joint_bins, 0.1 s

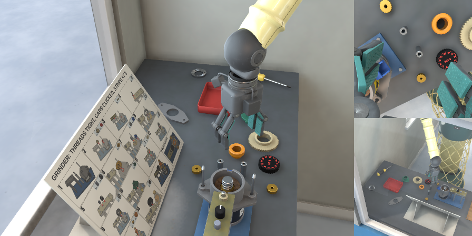R joints 127 10 25 94 -38 -44 94, 793 -101 157, 0 0 -100, -84 -55 0, 88. Torso joints 732. Base. Camera 844 585 760, 11 -77 -63, -99 -10 -5

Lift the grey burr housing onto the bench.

127 121 131 123 133 125 134 200 128 128 128 128
